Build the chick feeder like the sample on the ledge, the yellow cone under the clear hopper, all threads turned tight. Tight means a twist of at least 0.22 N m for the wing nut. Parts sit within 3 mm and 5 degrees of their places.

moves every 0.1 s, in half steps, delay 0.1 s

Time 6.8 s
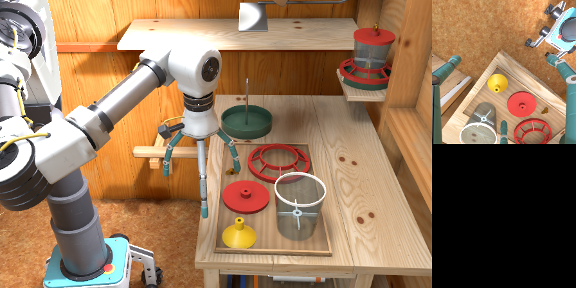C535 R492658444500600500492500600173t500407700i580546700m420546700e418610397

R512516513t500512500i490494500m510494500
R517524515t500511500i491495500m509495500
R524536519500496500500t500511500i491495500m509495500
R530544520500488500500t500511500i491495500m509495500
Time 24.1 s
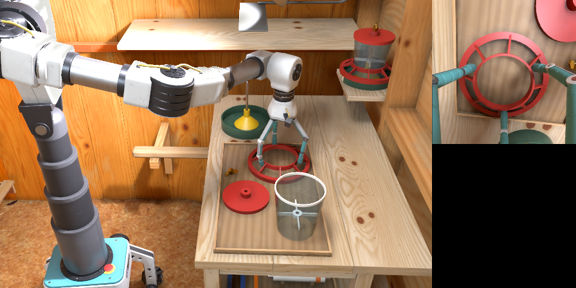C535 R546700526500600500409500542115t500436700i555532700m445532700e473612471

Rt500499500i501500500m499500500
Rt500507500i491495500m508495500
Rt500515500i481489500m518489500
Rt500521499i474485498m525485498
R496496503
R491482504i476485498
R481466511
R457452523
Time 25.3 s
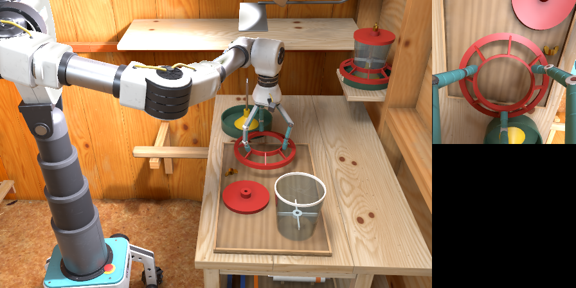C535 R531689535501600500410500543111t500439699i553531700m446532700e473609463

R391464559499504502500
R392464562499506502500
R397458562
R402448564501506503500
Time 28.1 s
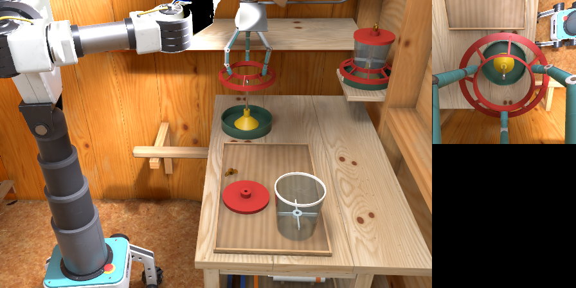C535 R524659587500600500416500555111t500439699i554531699m447532700e472592511

R498590499e499544502
R497596501500500500500
R497598501
R496598503
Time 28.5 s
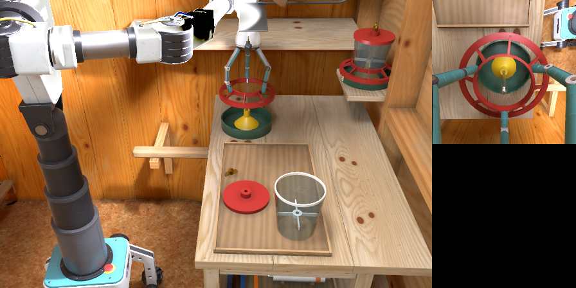C535 R524674587500600500416500555111t500439699i554531699m447532700e472601511

R497590501i475486499m523485499
R497576501
R497554501
R497536501
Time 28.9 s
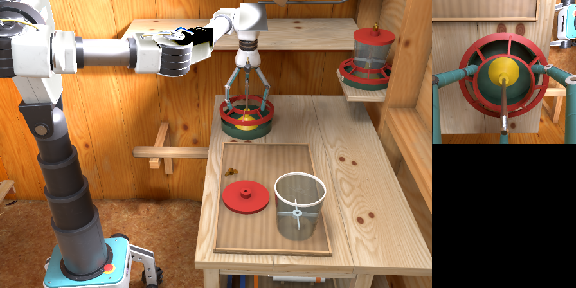C535 R524690587500600500416500555111t500439699i553531700m446532700e470609512

R497524501
R497518501
R497516501
R496514503
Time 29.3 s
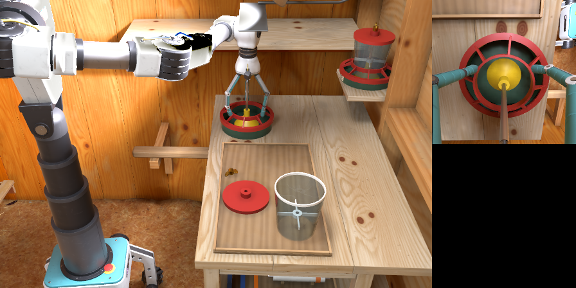C535 R524694587500600500416500555111t500439699i553531700m446532700e470611513

R496510503
hold
hold
hold
R497498501500502500500t500509500i488492500m512493500
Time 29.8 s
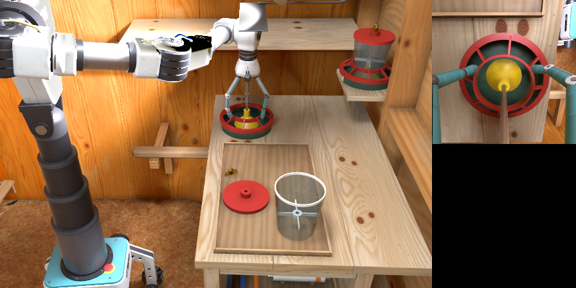C535 R524695587500600500416500555111t500439699i553531700m446532700e469612513

Rt500500501i500500501m500500501
R497498501500504500500t500499500i501501500m499500500
R496496500498504499500t500499500i501501500m499500500
R492482494t500498500i501501500m499501500e505488489
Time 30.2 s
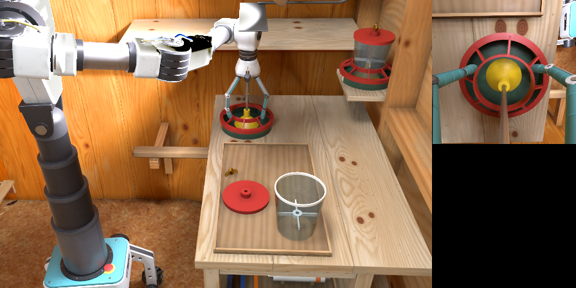C535 R524695587500600500417500556115t500437699i555532700m444533700e469612513

R486466484t500498500i502501500m498501500e513480466
R474450455t500491500i507504500m492504500
R460446428t500487500i511506500m487507499
R451452403t500484500i514508500m485508500
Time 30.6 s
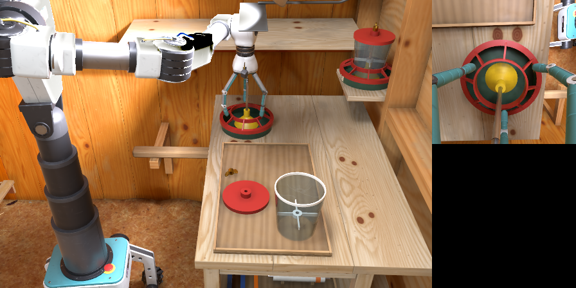C535 R520688580500600500418501557133t500427700i562536700m436537700e473609501

R448462390t500487500i512506500m489506500
R453474382t500493500m495502500e504496360
R459484378e496496368
R470494375e487498372
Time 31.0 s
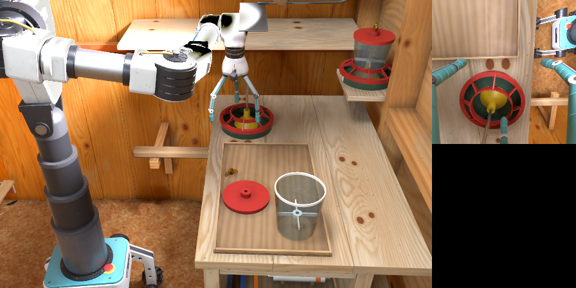C535 R512683559501600500418501557158t500415700i574542700m426543700e475608475

R479502375e480498377
R486510374499502502500
R492512375
R497512373499502502500
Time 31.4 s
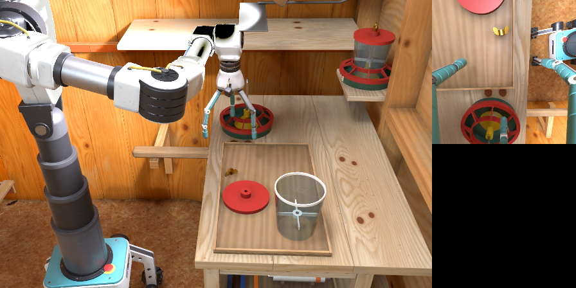C535 R509684533500600500418500557158t500415700i574542700m426542700e470608452

R501510375499502502500
R502504373
R504494374500504500500
R503478376e446478407
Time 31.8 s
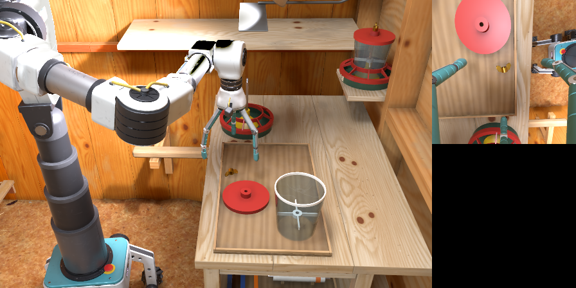C535 R510685509500600501419500559158t500415700i574542700m426542700e461608434

R501462379500504500500e450466418
R502444386e449462424
R507434394497504501500
R524430400
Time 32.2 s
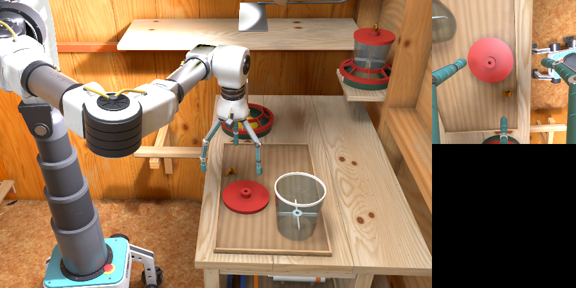C535 R511675488500600501420500561158t500415700i574542700m426542700e451602420

R546432406
R569446414500504500500
R587460421
R601480430
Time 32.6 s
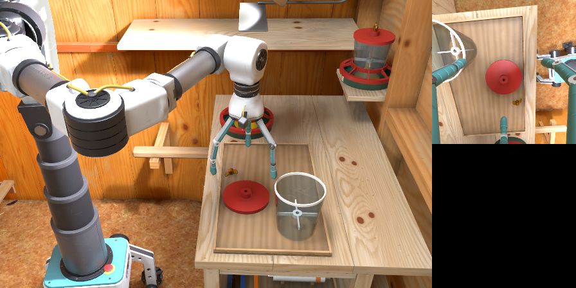C535 R522667473500600501421499562158t500415700i574542700m426542700e449597417

R608492438498502499500
R609502445e546496555
R603506452e548494560
R583508464
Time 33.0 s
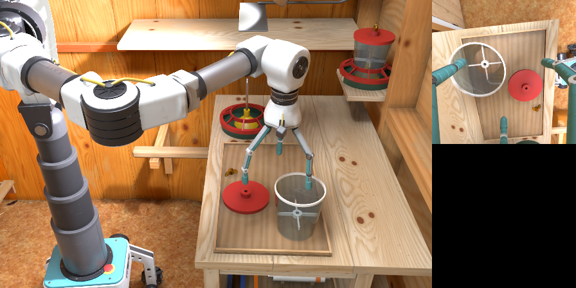C535 R544668461499600501422498563158t500415700i574542700m426542700e457596426

R560508475497502496500
R531500487
hold
hold
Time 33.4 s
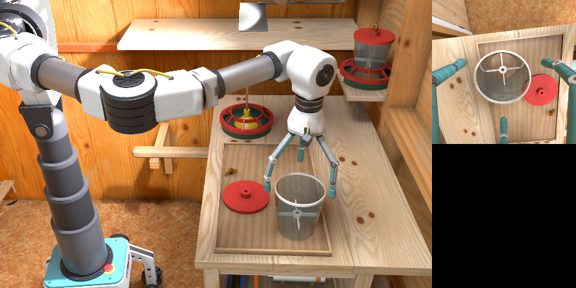C535 R550668459500600500422500563158t500415700i574542700m426542700e461596431

R497498501500500500500
hold
hold
hold
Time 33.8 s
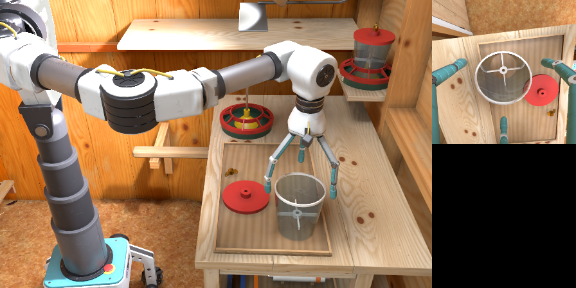C535 R550668458500600500422500563158t500415700i574542700m426542700e461596432

hold
hold
R498496504
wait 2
R498516504t500505500i496498500m504498500
R498534504t500511500i491495500m509495500
R499542502t500511500i491495500m510495500
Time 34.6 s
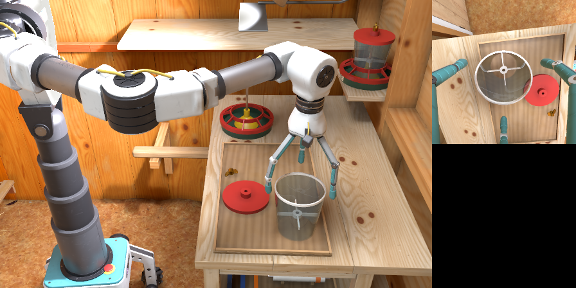C535 R550672459500600500422499563142t500423700i567539700m432539700e461598432

R499534502t500511500i491495500m510495500
R497520501t500511500i491495500m510495500
Rt500511500i491495500m510494500
Rt500499500i492496500m504498500
